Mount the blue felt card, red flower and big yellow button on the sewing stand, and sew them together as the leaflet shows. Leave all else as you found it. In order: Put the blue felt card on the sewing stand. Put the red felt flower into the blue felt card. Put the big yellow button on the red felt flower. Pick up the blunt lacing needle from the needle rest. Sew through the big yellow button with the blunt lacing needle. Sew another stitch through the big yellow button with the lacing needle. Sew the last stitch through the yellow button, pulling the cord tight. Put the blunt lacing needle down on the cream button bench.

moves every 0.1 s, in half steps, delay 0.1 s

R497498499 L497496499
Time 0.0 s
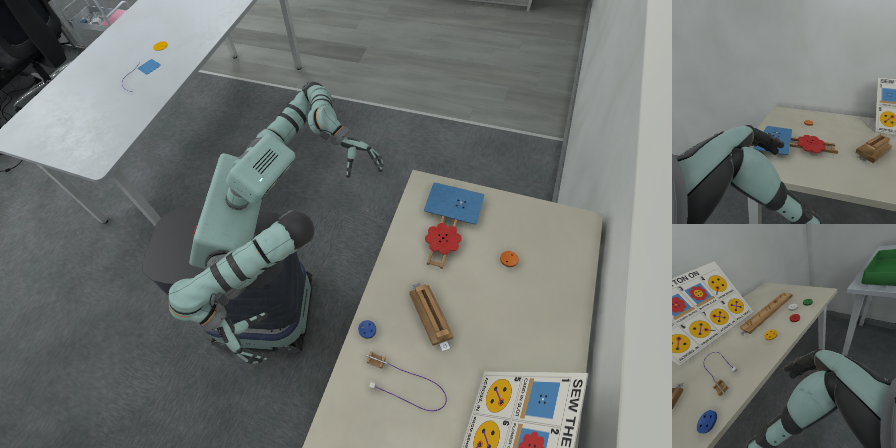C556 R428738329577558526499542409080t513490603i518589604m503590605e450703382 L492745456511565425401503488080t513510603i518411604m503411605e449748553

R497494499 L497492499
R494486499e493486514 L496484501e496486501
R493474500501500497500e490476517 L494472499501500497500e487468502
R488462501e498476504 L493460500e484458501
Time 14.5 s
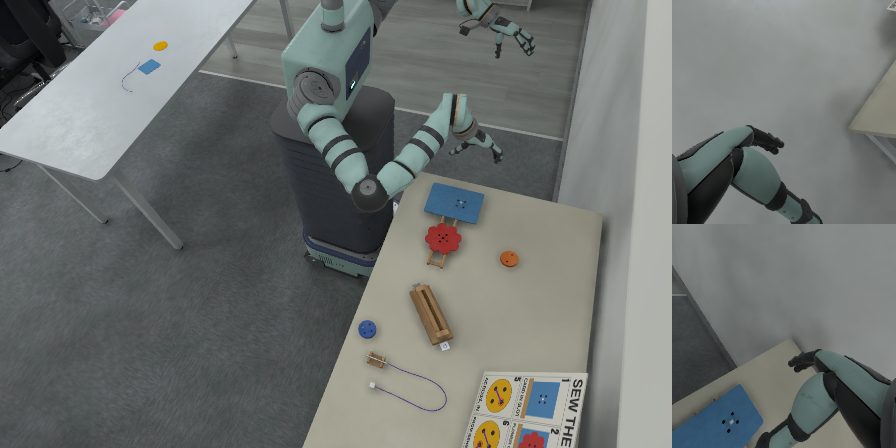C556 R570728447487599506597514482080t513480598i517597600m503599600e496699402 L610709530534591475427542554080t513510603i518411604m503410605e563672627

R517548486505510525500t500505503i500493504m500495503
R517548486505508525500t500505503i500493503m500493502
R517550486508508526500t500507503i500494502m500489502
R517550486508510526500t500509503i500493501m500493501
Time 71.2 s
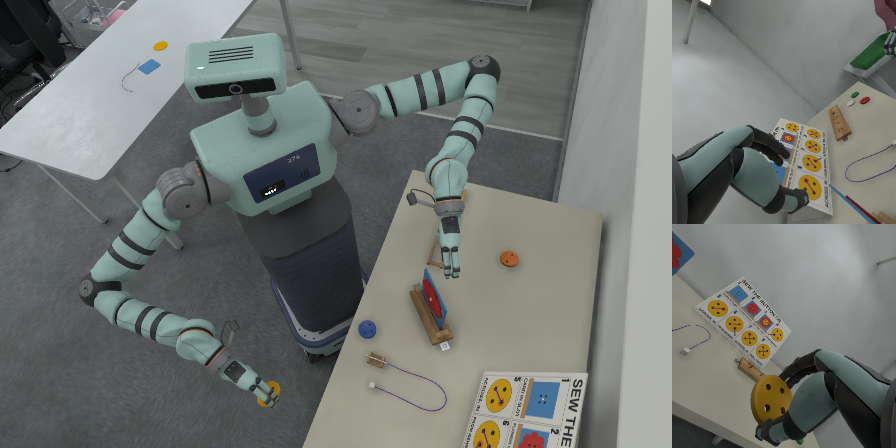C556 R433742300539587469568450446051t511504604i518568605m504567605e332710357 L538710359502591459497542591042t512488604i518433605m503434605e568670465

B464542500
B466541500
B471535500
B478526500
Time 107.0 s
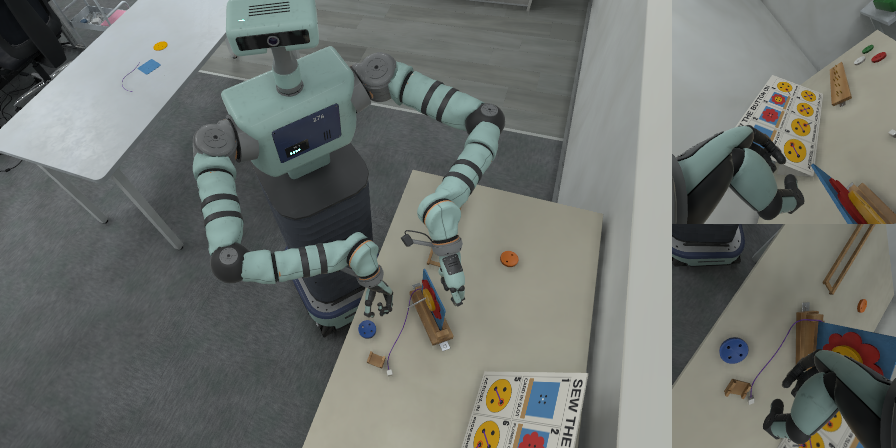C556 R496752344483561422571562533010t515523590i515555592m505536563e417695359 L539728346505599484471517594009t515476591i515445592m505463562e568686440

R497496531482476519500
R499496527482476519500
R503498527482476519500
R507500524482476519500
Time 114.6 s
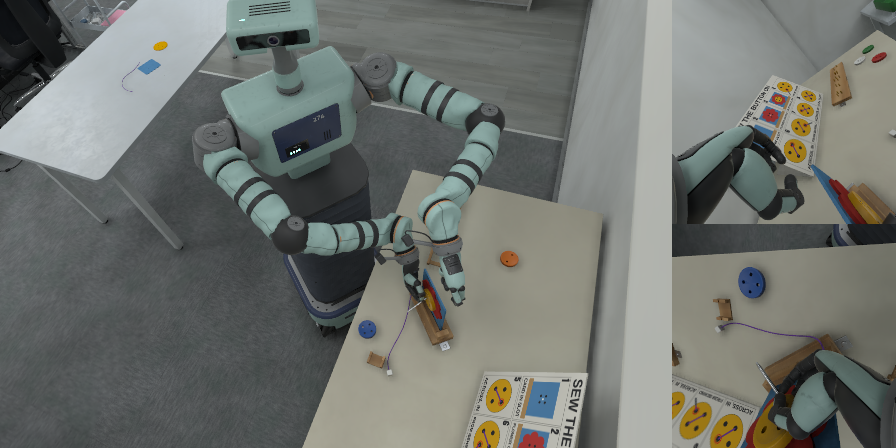C556 R526757354541509409497600509000t515531590i516545591m505536561e450697375 L539728346505598483471517594009t515476591i515445592m505463562e568686440

Ri501494497m500500497
Ri501495498m500500497
hold
Rm500500497
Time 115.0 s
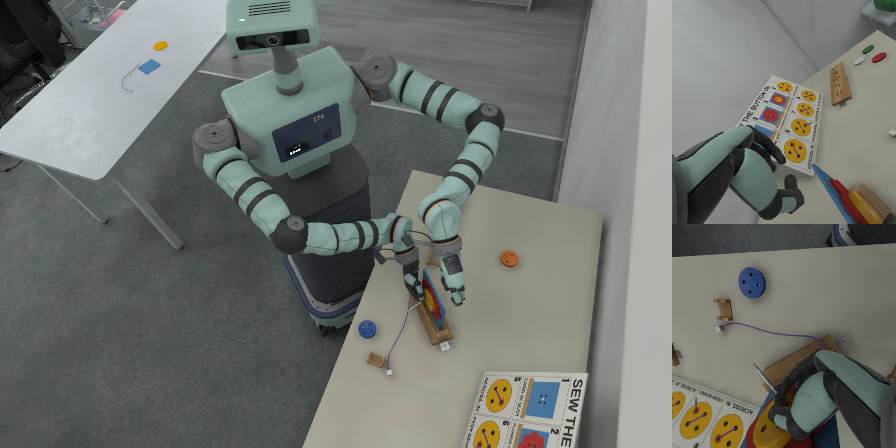C556 R526757354541509409497600509000t515531590i516544591m505536557e450696375 L539728346505598483471517594009t515476591i515445592m505463562e568686440

hold
R490498499
R478496496m500501498
R468496492
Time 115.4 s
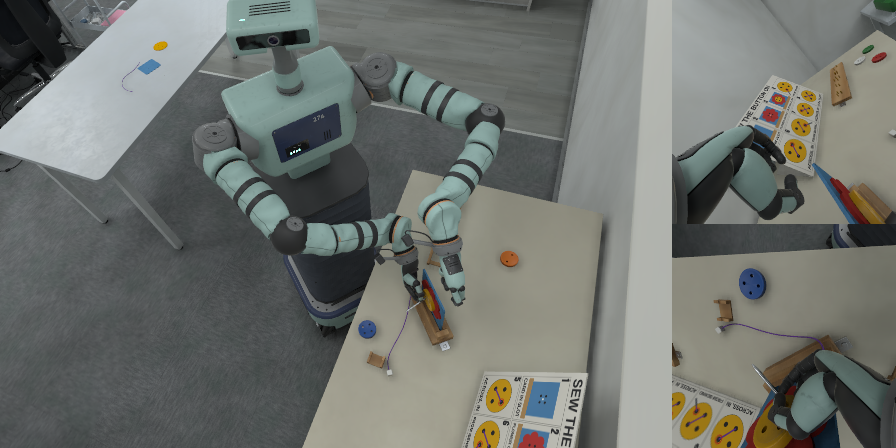C556 R525757354541509409497600509000t515531590i516544591m505536555e449696375 L539728346505598483471517594009t515476591i515445592m505463562e568687440

R466494492
R464494493500506500500
R460494498500512500500
R453494502498520501500
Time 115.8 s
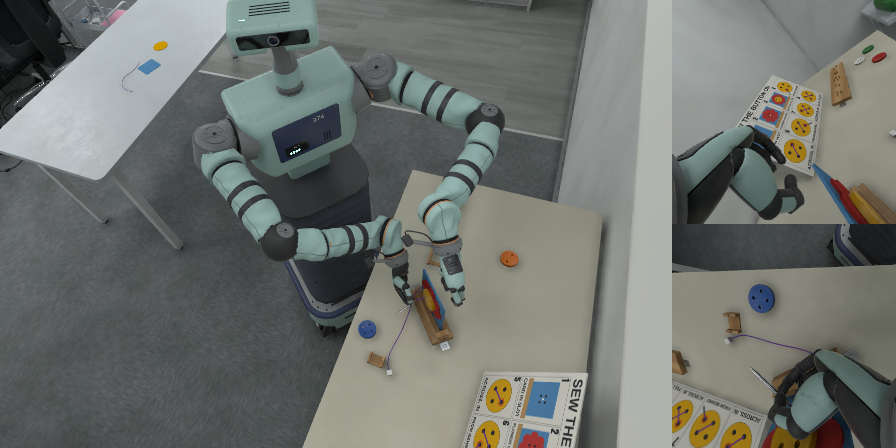C556 R518756352538509408497600509000t515531590i516544591m505537553e444695371 L539728346505598483471517594009t515476591i515445592m505463562e568686440

R447496507498530501500
R445496511500536500500
R443496512500536500500e501500502
R436496509498532501500
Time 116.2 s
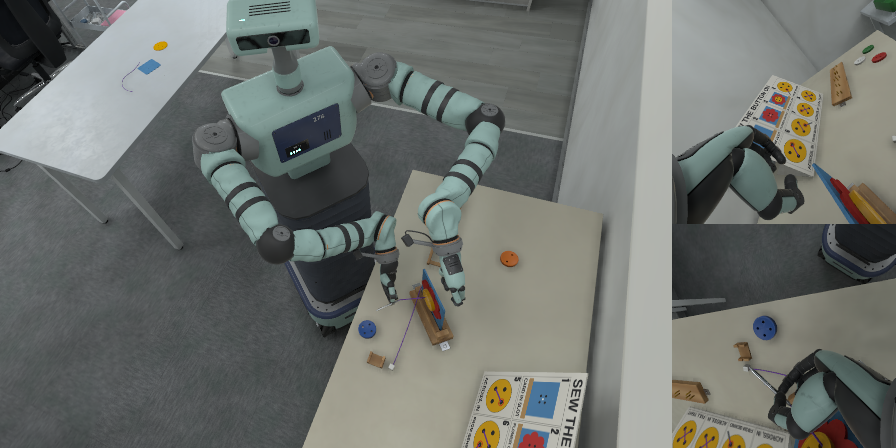C556 R506756353517509402499600509000t515532590i516544592m505537553e442696369 L539728346505598483471517594009t515476591i515445592m505463562e568686440

R430496506498526501500
R421498505500518500500
R413498503
R409498501
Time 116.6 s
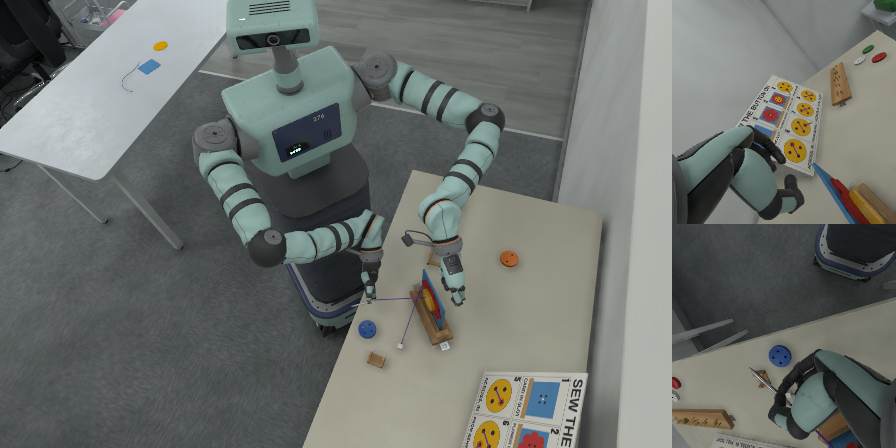C556 R490756354502509400500600509000t515532590i516544592m505537553e437694366 L539728346505598483471517594009t515476591i515445592m505463562e568686440

R407498502
R407498502
R409498501
R416498501
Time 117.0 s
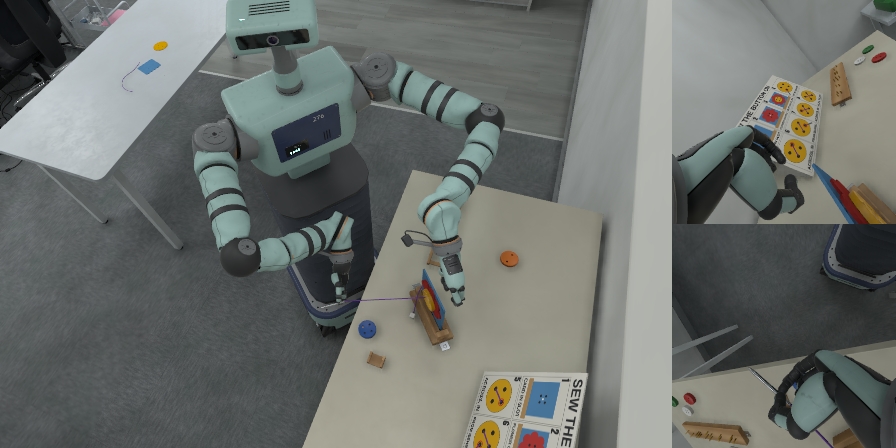C556 R470756354502509400501600509000t515532590i516544592m505537553e424691360 L539728346505598483471517594009t515476591i515445592m505463562e568686440

R431498501
R447496500
R458498502
R465498502
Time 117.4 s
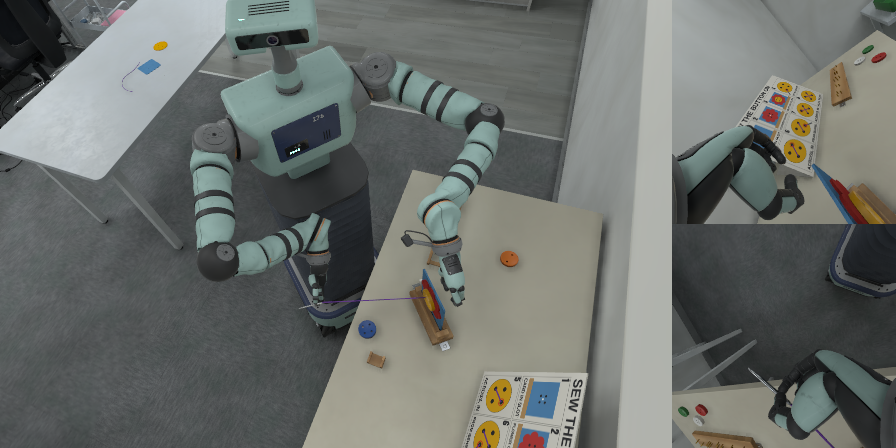C556 R456756354501509400501600509000t515532590i516544592m505537553e413689357 L539728346505598483471517594009t515476591i515445592m505463562e568686440

R468498502
R469498501
R468496500
R475496502
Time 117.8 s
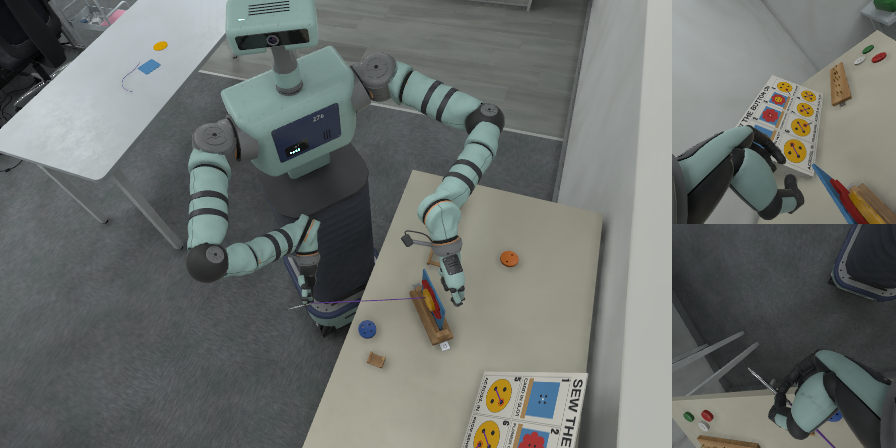C556 R449756354501509400500600509000t515532590i516544592m505537553e407688356 L539728346505599483471517594009t515476591i515445592m505463562e568686440

hold
hold
hold
hold
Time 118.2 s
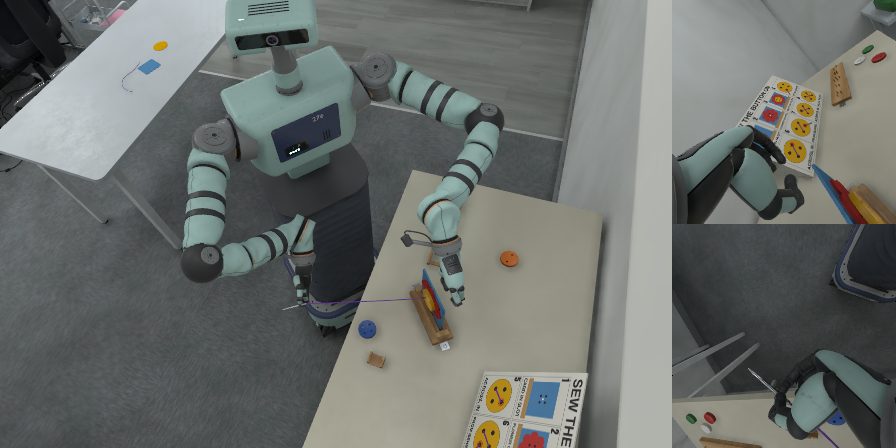C556 R446756354501509400500600509000t515532590i516544592m505537553e404688356 L539728346505598484471517594009t515476591i515445592m505463562e568686440

hold
R501498502
hold
hold
hold
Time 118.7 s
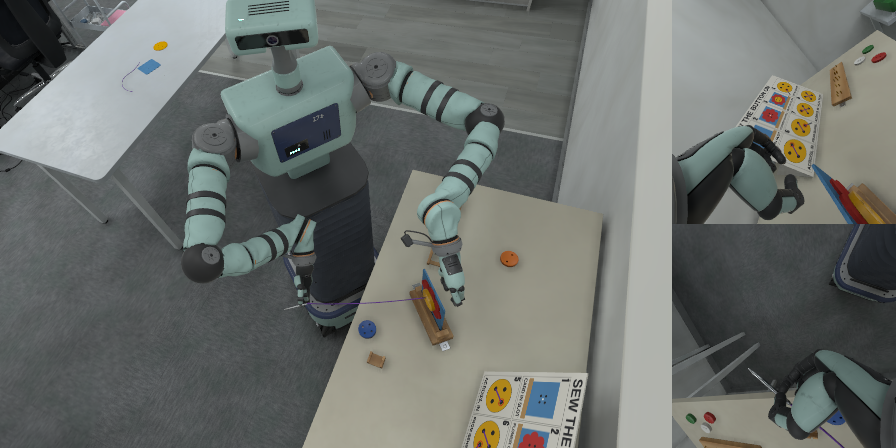C556 R447756354501509400500600509000t515532590i516544592m505537553e404688356 L539728346505598484471517594009t515476591i515445592m505463562e568686440

R513492501504506488500
R527486497507512474500
R532484493508514468500
R532484493508514466500
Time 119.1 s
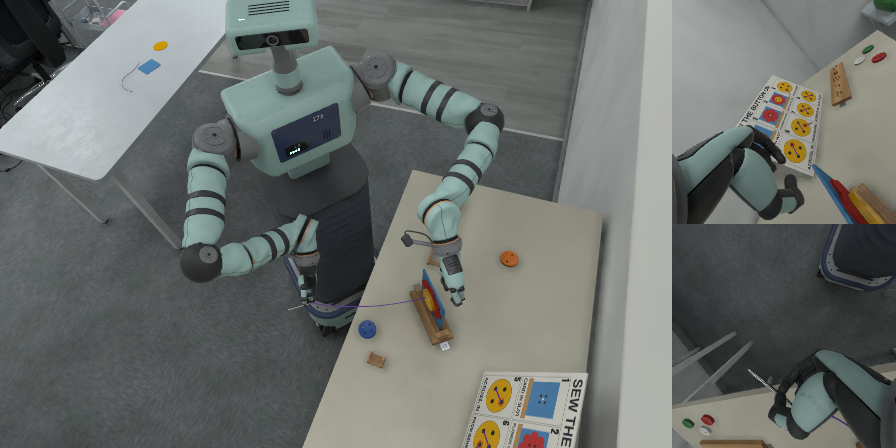C556 R450755353496512401514598512000t515532590i516544592m505537553e404687356 L539728346505598483471517594009t515476591i515445592m505463562e568686440

R530486494507514467500
R530486494507514467500
R530484494508512466500
R530484494508512468500
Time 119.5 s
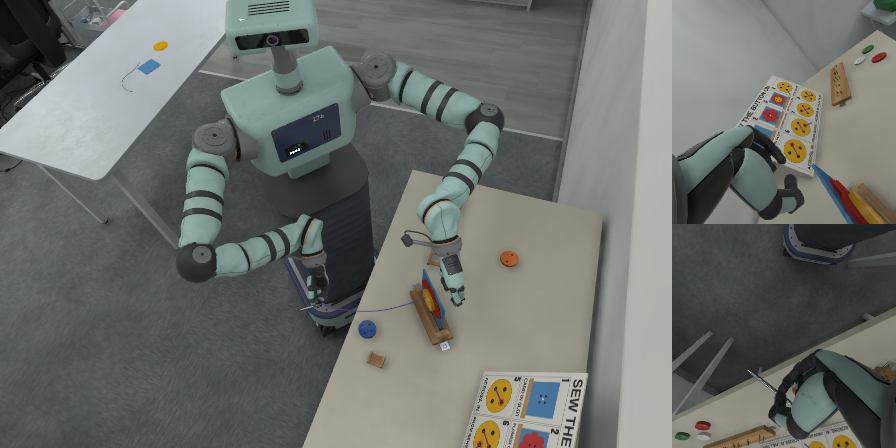C556 R457752352489520403540591515000t515532590i516544592m505537553e402687356 L539728346505599484471517594009t515476591i515445592m505463562e568686440

R530484494508512468500
R530486494507512467500
R529486493507514467500
R529486493509514467500
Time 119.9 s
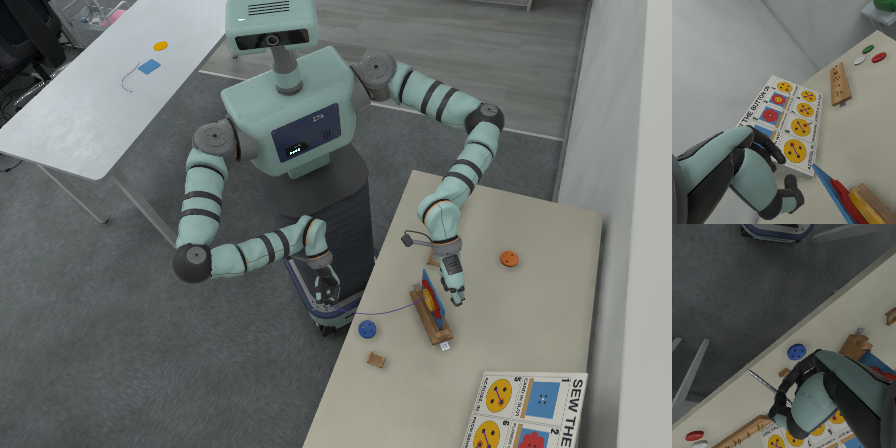C556 R464750350485529406562577514000t515532590i516544592m505537553e400688356 L539728346505598484471517594009t515476591i515445592m505463562e568686440

R530486494508512468500
R528486495507512467500
R525488495507514467500
R525490495507514467500e498510501
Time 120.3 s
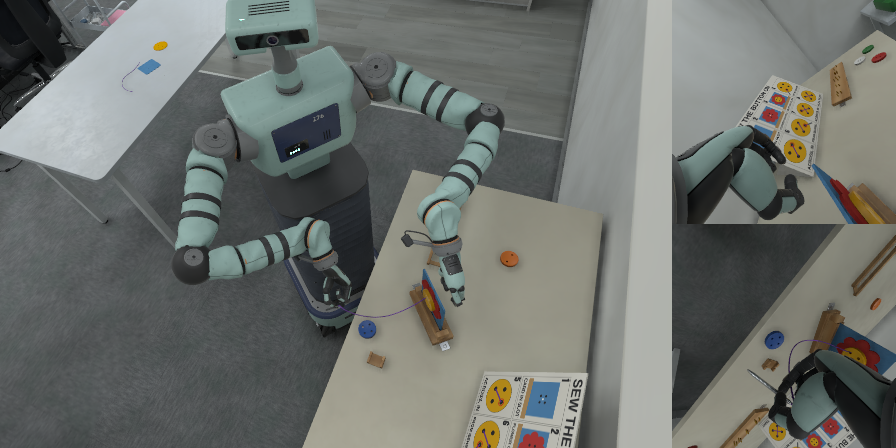C556 R471748348484539409581558511000t515532590i516544592m505537553e398690356 L539728346505598484471517594009t515476591i515445592m505463562e568686440

R527490494507512467500
R527490494508512468500
R525492495508512468500
R524494496507512467500
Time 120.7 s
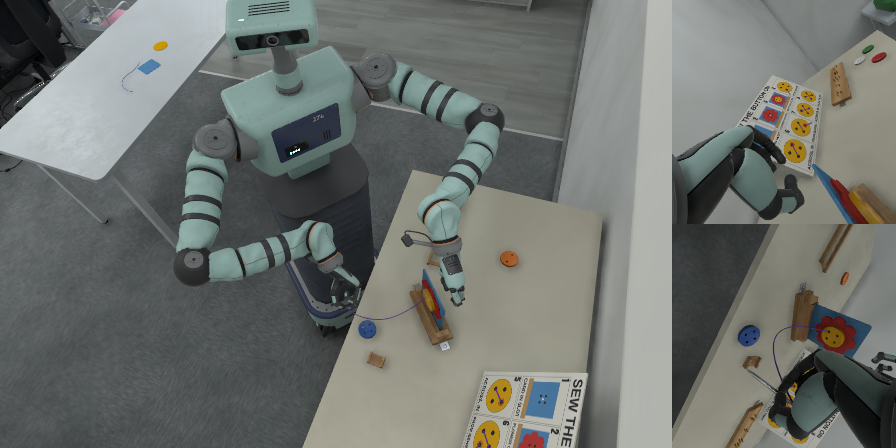C556 R477746347485548414593536504000t515532590i516544592m505537553e398692357 L539728346505598484471517594009t515476591i515445592m505463562e568686440

R524494496507514467500
R524494496508514466500
R523494494507512467500
R523496494507512467500
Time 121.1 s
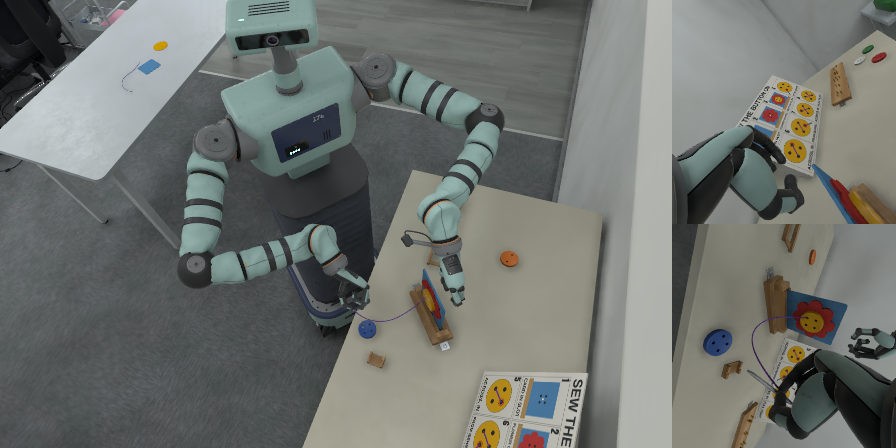C556 R483746345490557418599511495000t515532590i516544592m505537553e397698358 L539728346505598484471517594009t515476591i515445592m505463562e568686440

R521498495508514468500e503526508
R521498495508514468500e504526507
R521498495507512467500e504530509
R521498495507512467500e505534511
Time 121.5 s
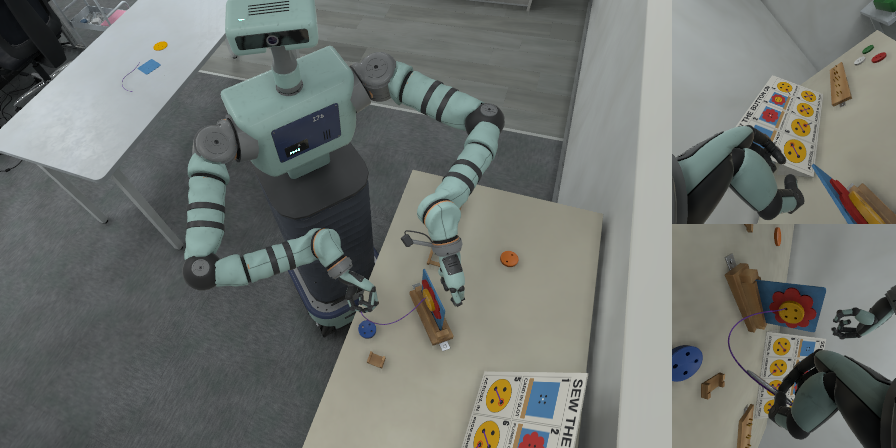C556 R488746344496564423598487485000t515532590i516544592m505537553e397704360 L539728346505599484471517594009t515476591i515445592m505463562e568686440

R521498495507514467500e506534513
R521498495507514467500
R522498497507512467500t501506498i501494496m500500499
R521500498507514467500
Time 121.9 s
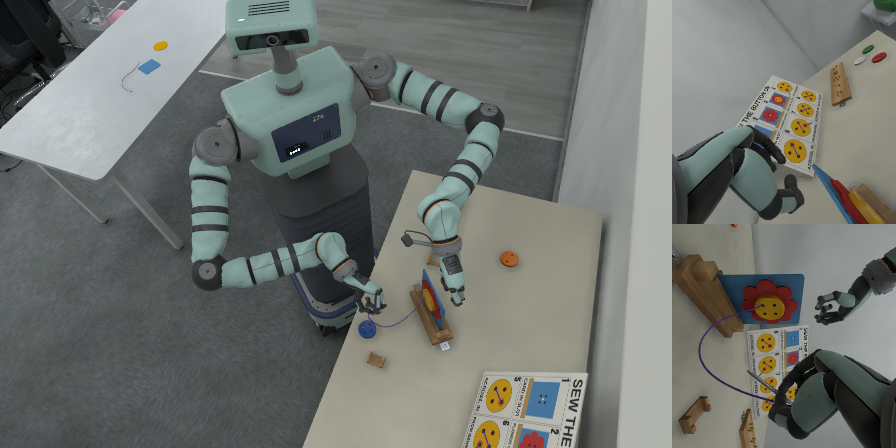C556 R493747343505568427589464473000t515532590i516544592m505537553e398712362 L539728346505598483471517594009t515476591i515445592m505463562e568686440

R521500498507514467500
R521500498505512468500
R522500500506512469500e519530518
R523500502508514468500e522530519
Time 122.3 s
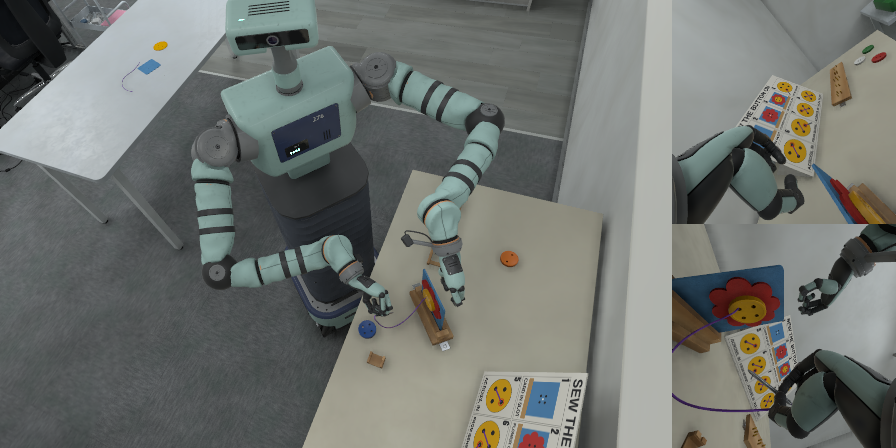C556 R499747342515570430575446462000t515532590i516544592m505537552e401721367 L539728346505599484471517594009t515476591i515445592m505463562e568686440

R523500502507514467500e523534523
R523502502507514467500e522534526
R522502504507514467500e526534528
R522502507507514467500e527532530
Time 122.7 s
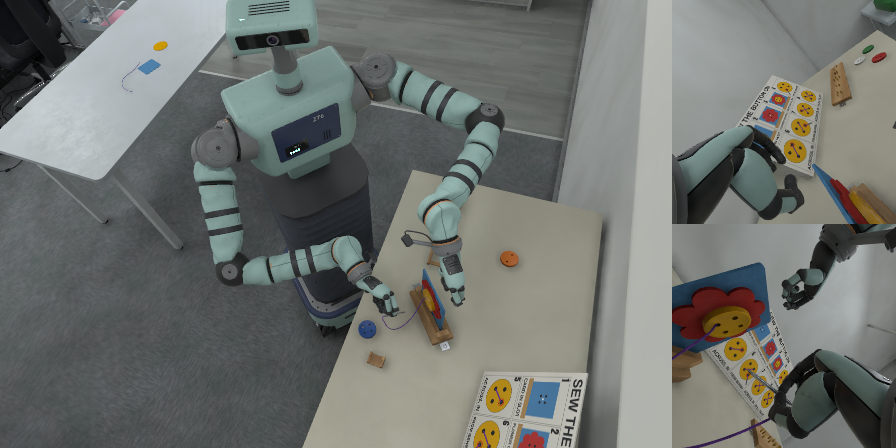C556 R505748342525569432554432451000t515532590i516544592m505537552e406728372 L539728346505598483471517594009t515476591i515445592m505463562e568686440

R523504509507514467500
R524502510508514468500
R524502510508512468500
R521504510505512472500
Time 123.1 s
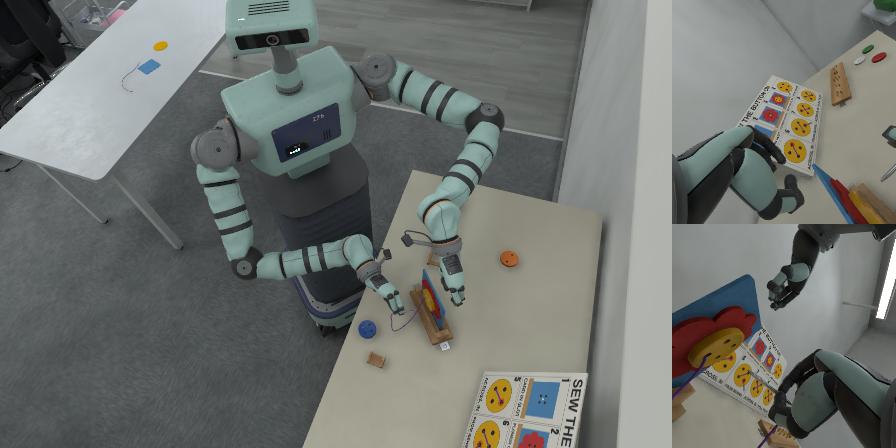C556 R510749343533567433533425442000t515532590i516544592m505537552e412736379 L539728346505599484471517594009t515476591i515445592m505463562e568686440

R512500507502508482500
R502498503
R498498501501500497500
R498498501
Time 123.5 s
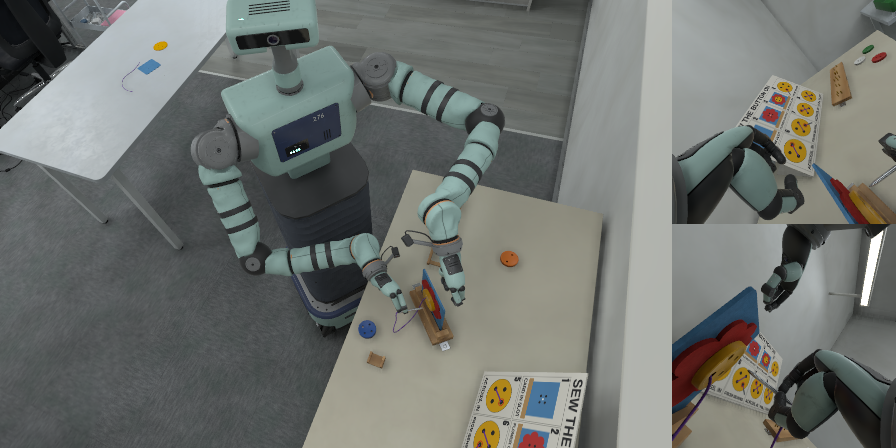C556 R513750344539563433519423439000t515532590i516544592m505537552e416739384 L539728346505598483471517594009t515476591i515445592m505463562e568686440

hold
R498496501
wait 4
R496496501
hold
hold
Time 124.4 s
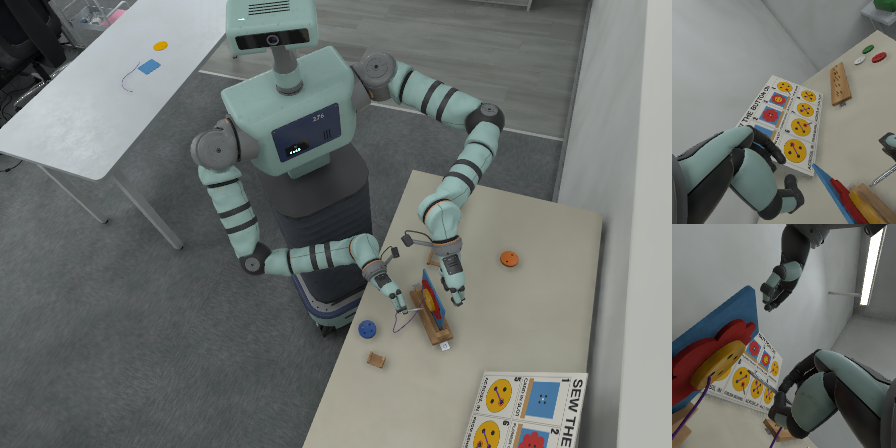C556 R513750344539563433519423438000t515532590i516544592m505537552e416739384 L539728346505598483471517594009t515476591i515445592m505463562e568686440

hold
R505498504499490496500
R509498506501480490500e485482474
R508498504502482492500e486482476
R507498503501488494500
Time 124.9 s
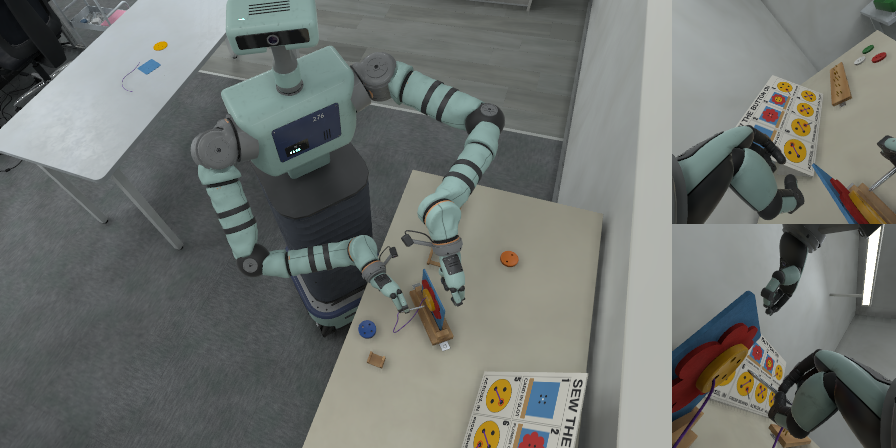C556 R514750345546562436521423440000t515532590i516544592m505537552e414737382 L539728346505598483471517594009t515476591i515445592m505463562e568686440

R507498503
R505496504500498500500
R506496506
R508496504
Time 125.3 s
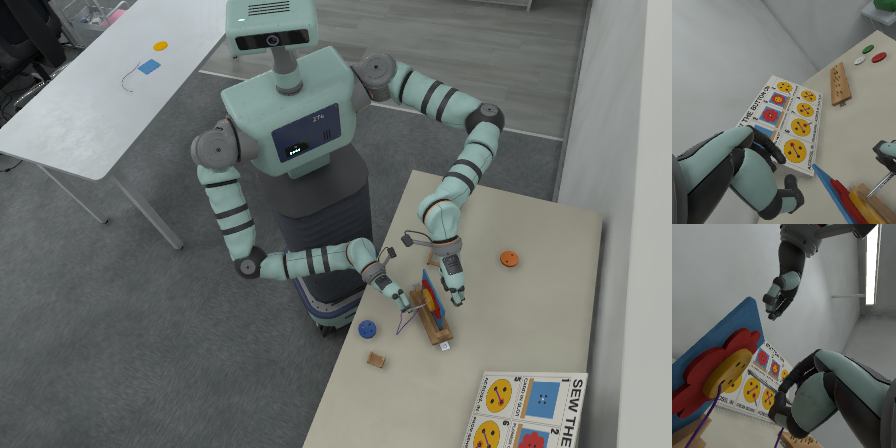C556 R516750345551561439522423441000t515532590i516544592m505537552e414736380 L539728346505598483471517594009t515476591i515445592m505463562e568686440

R511496505
R511496505
R512496507
R513496505
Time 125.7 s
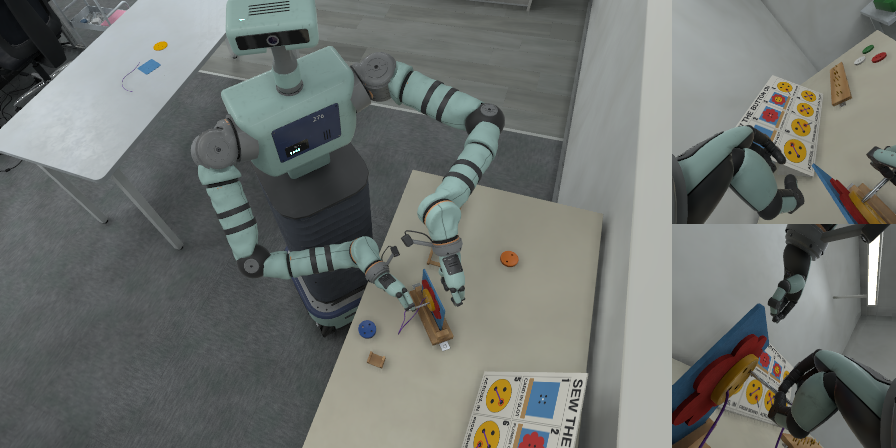C556 R519750346551561439522423441000t515532590i516544592m505537552e417736381 L539728346505598483471517594009t515476591i515445592m505463562e568686440

R513496505
R512496507
R511496505
R511496505
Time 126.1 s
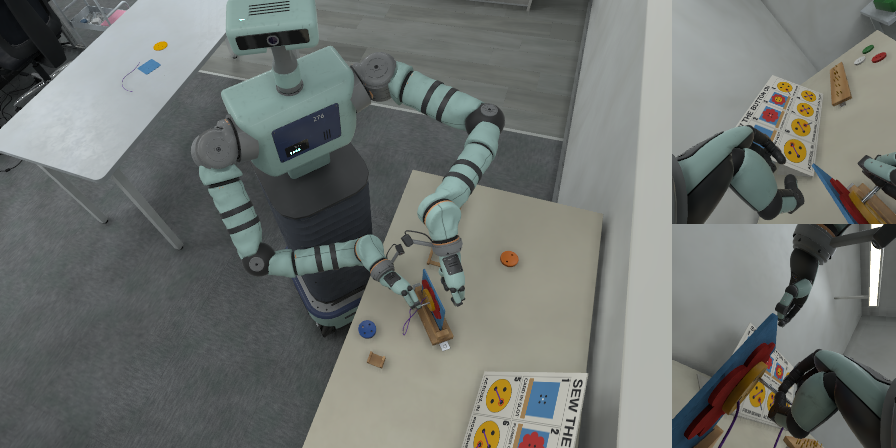C556 R522750347551561439522423441000t515532590i516544592m505537552e420736382 L539728346505598483471517594009t515476591i515445592m505463562e568686440

hold
hold
R498498501
hold
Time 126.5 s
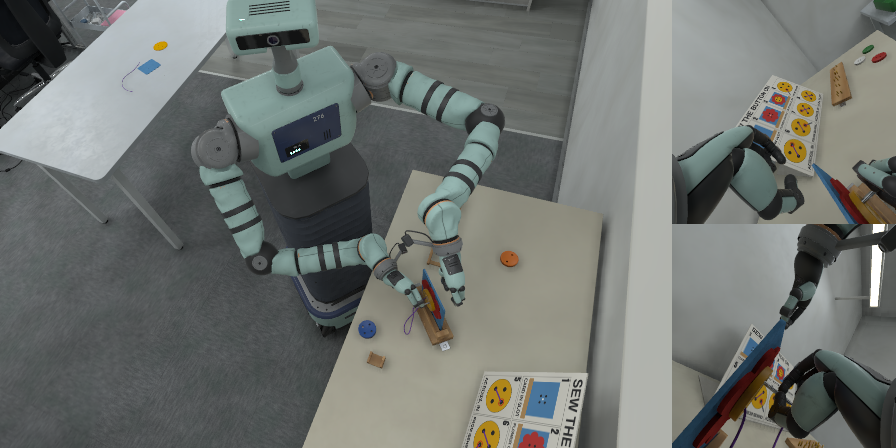C556 R524750348551561439523423441000t515532590i516544592m505537552e421736383 L539728346505598483471517594009t515476591i515445592m505463562e568686440

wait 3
Rt500503498i501497498
Rt500501500i500499500
Rt500499500i500501500
Rt500498500i499502500
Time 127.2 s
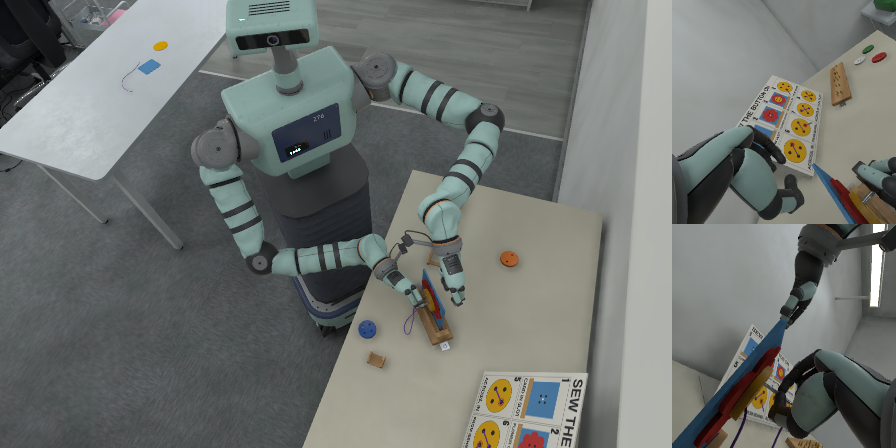C556 R524750348551561439523423441000t515532591i516544592m505537552e422736383 L539728346505598483471517594009t515476591i515445592m505463562e568686440

Rt500497500i499503500
Rt500495500i499506500m500500502
Rt499493501i499509500m500500505
Rt499495500
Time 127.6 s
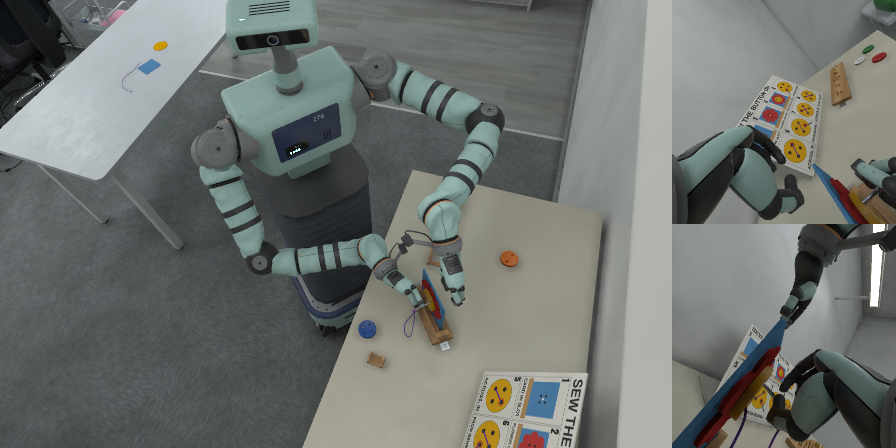C556 R524750348551561439523423441002t515528591i515549592m505537554e422736383 L539728346505598483471517594009t515476591i515445592m505463562e568686440

Rm500500505
Rm500500505
R487496499 L503498505503506493500
R471496493m500500503 L514498510505516482500
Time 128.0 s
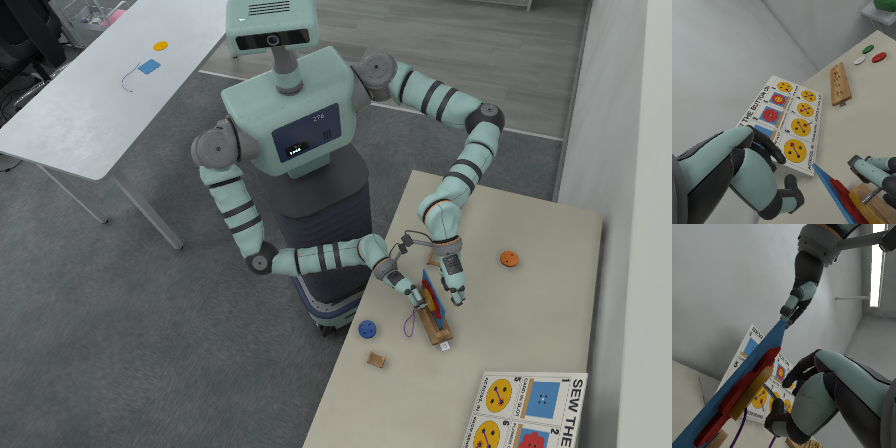C556 R524750348551561439523423441009t514524591i514555592m505537560e422736383 L539728346506599484472517594009t515476591i515445592m505463562e568686440

R459498489e463498484 L521496513506522477500
R455498487e460496484 L522496514507524474500e509482510
R473498485500504500500 L522496514508526473500
R504498478502510499500 L523496516509526474500
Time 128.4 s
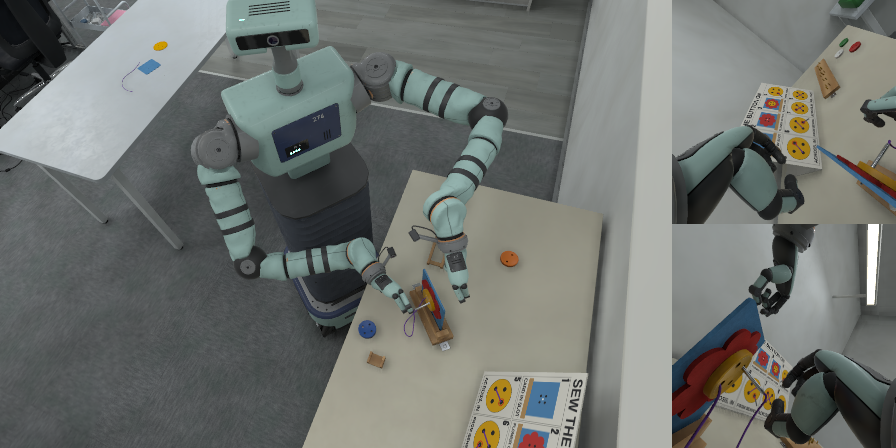C556 R516750345551561439523423441009t514524591i514555592m505537562e414736380 L544728348519597486488516598009t515476591i515445592m505463562e569684443

R524498482503510501500 L523500516509524474500
R528496495501506502500 L523500516507524474500
R528492505 L518502517507524474500
R523492509 L516502516509524474500
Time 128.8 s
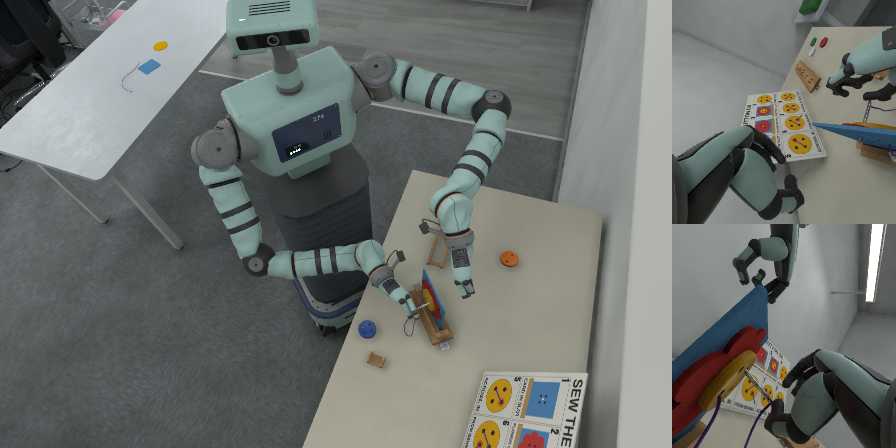C556 R520750342547562437519423439009t514524591i514555592m505537562e419736382 L551729352537592486513509599009t515476591i515445592m505463562e571681446

R518492509 L514502514509526474500
R517492508 L513504515508526473500
R520490508e526490502 L513506515508524473500
R520490508e524488500 L513506515508524476500
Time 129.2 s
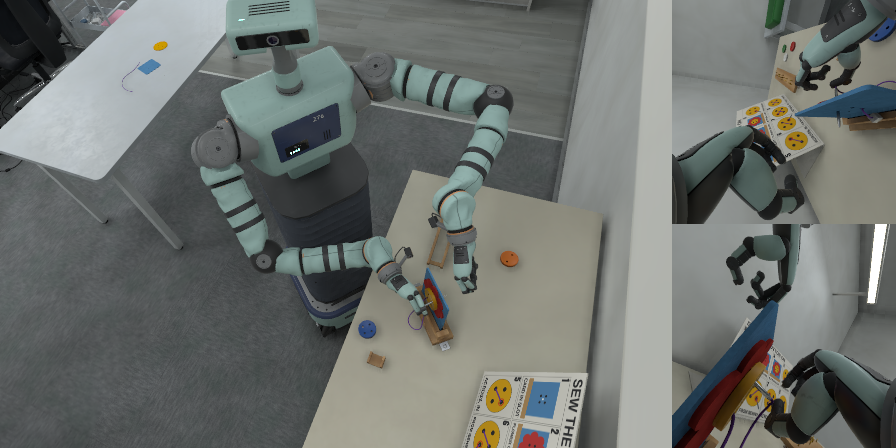C556 R525749343547562437519423439009t514524591i514555592m505537562e425735383 L555730355553583483533498594009t515476591i515445592m505463562e573680448

R518490509 L511508517508524476500
R517490508 L511508517508524473500
R513492505 L510508515508524473500
L510508515509524474500
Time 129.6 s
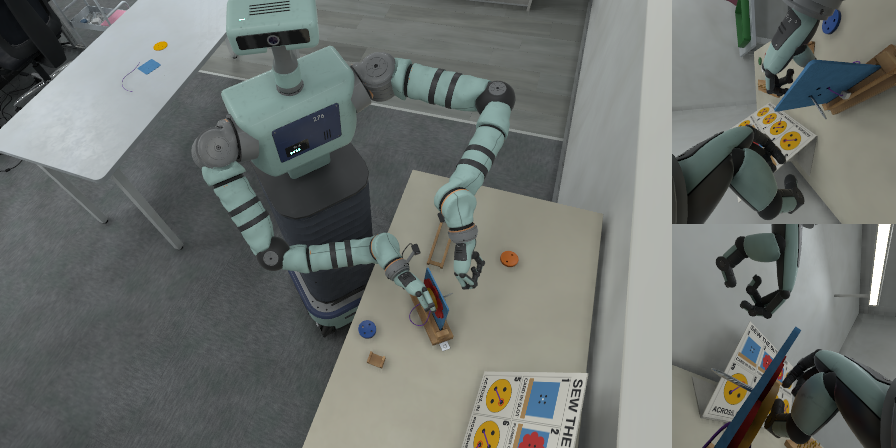C556 R530748345547562437519423439009t514524591i514555592m505537562e430734384 L558732358565573477548484586009t515476591i515445592m505463562e574679451

L510508515508524476500
L508508516507524474500
L507508514508526473500
L507510514509526474500
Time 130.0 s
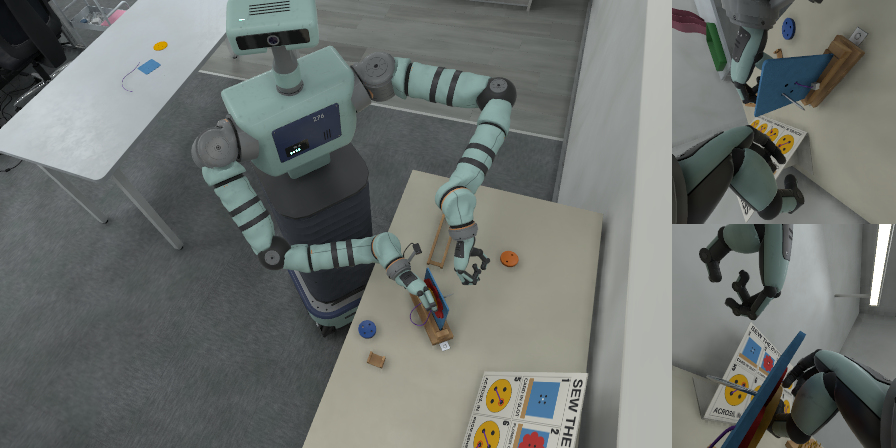C556 R530748345547562437519423439009t514524591i514555592m505537562e430733384 L561734361573561468559469574009t515476591i515445592m505463562e576679454

L505510514508524476500
L503510512507524474500
L502510511508524473500
L501508512509524474500
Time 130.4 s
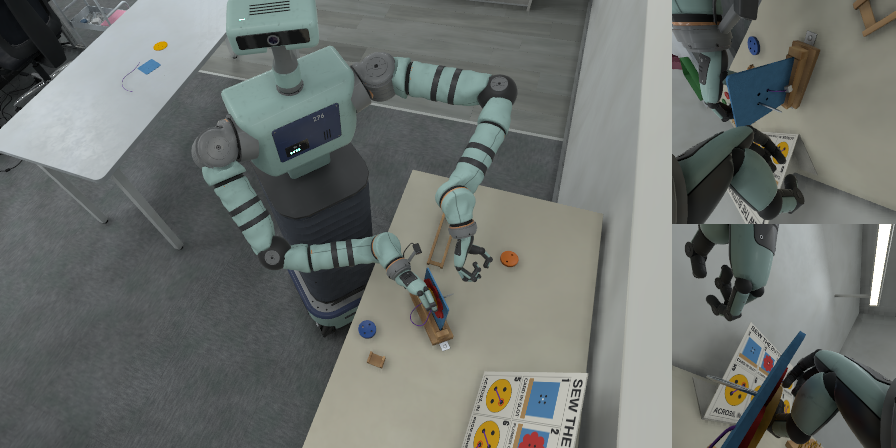C556 R530748345547562437519423439009t514524591i514555592m505537562e430733384 L563737363576548457564452560009t515476591i515445592m505463562e576679456

L501508512509524474500
L499510510507524474500
L498510508507524474500
L498510508508524473500e499492498
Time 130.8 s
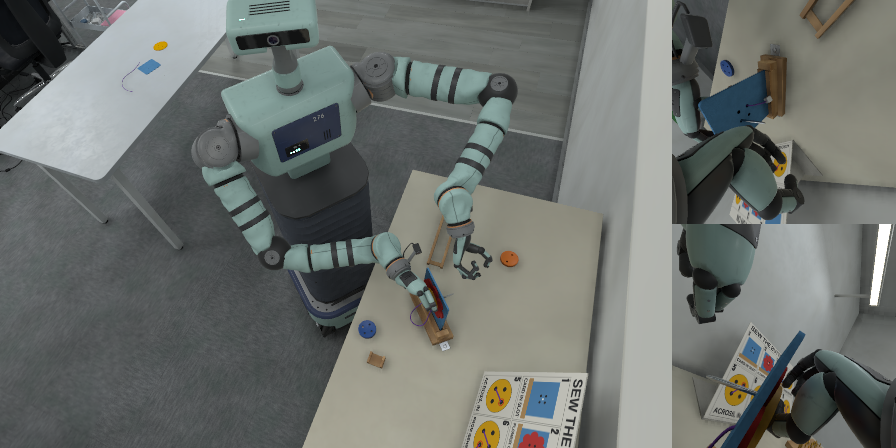C556 R530748345547562437519423439009t514524591i514555592m505537562e430733384 L564739365575536445563436544009t515476591i515445592m505463562e577678456

L498508508509524474500
L498508508508524476500
L497512509507524474500
L496510508508524473500
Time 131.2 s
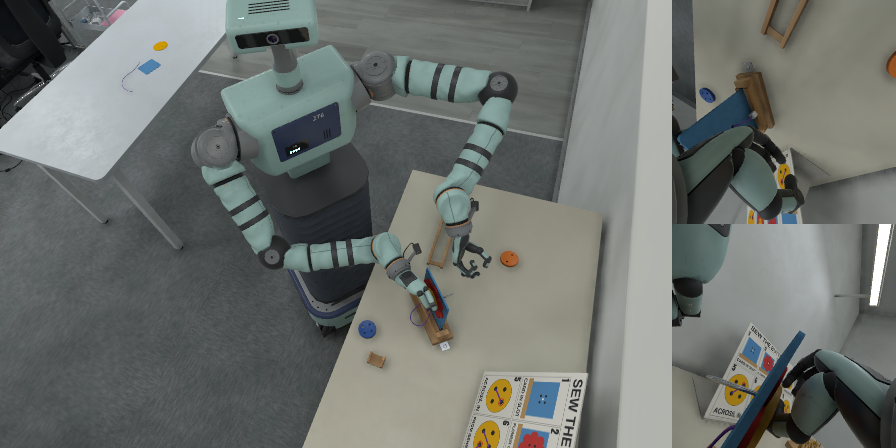C556 R530748345547562437519423439009t514524591i514555592m505537562e430733385 L564742366570525433555422528009t515476591i515445592m505463562e577677457

R498496501 L497510507509526474500
L497510507509526474500
L494508506507524474500
L494508506507524474500
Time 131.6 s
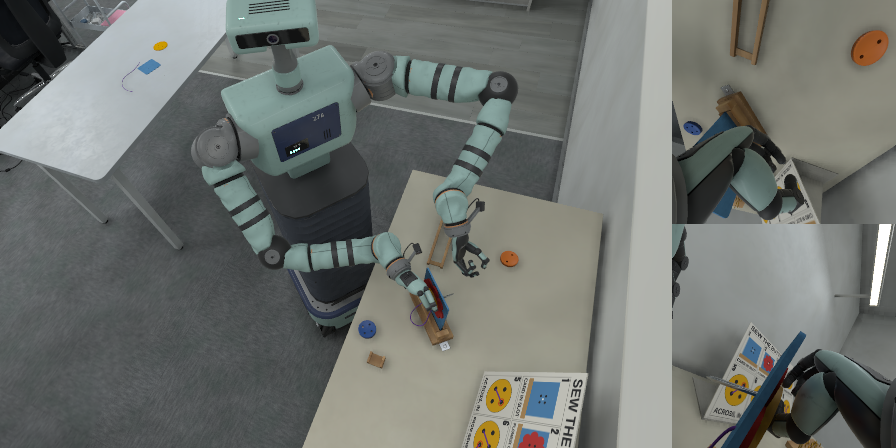C556 R531748345547562437519423439009t514524591i515555592m505537562e431733385 L563744367559517421542410513009t515476591i515445592m505463562e577677457

L496508508508524473500
L497508507508524473500
L497508507508524476500
L496508505508524476500
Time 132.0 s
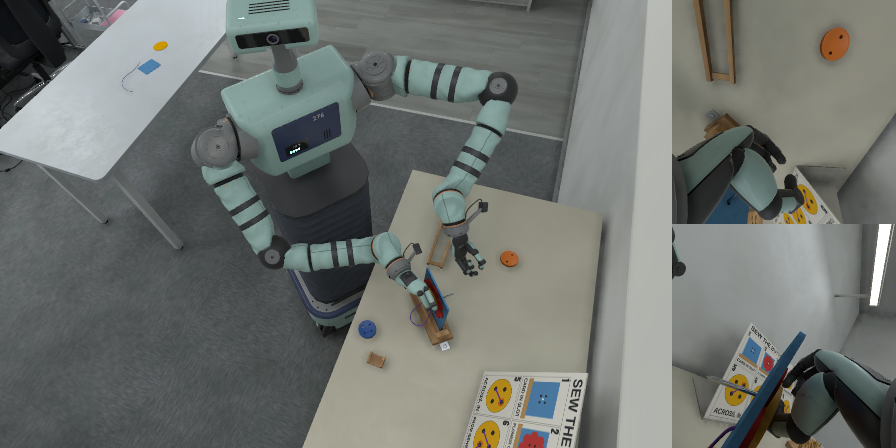C556 R530748345547562437519423439009t514524591i514555592m505537562e431733385 L562747368546511412524403501009t515476591i515445592m505463562e576677456

L496508505508524473500
L497508507508526473500
L496506505507520481500
hold
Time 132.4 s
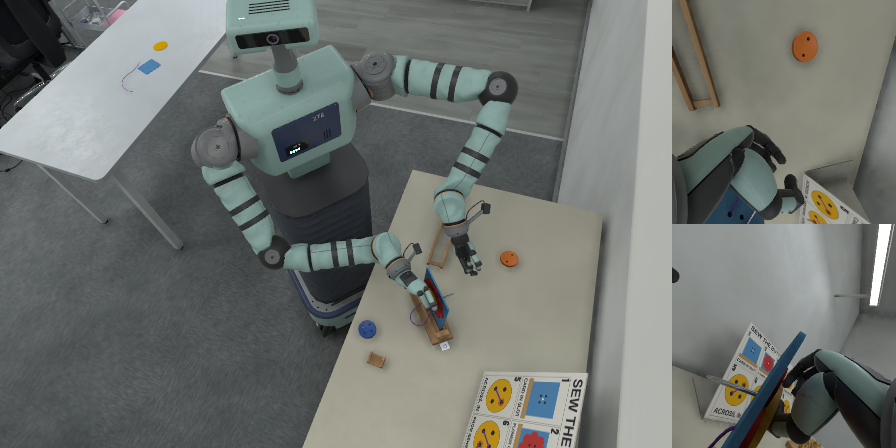C556 R530748345547562437519423439009t514524591i514555592m505537562e431733385 L562749369531509405505400492009t515476591i515445592m505463562e576676456

hold
L498496501499500498500
hold
L497496502500500500500
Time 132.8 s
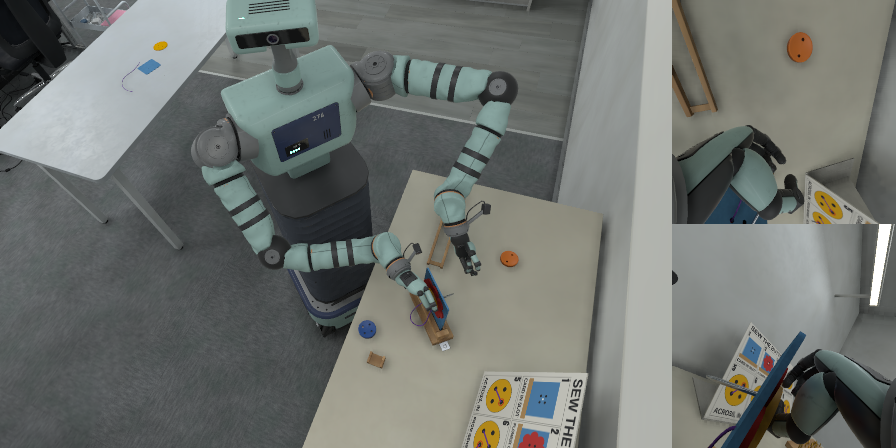C556 R530748345547562437519423439009t514524591i514555592m505537562e431733385 L562750369529508405502400492009t515476591i515445592m505463562e576676455

R484496498
R462496490
R457492486507502503500
R468482488514504510500
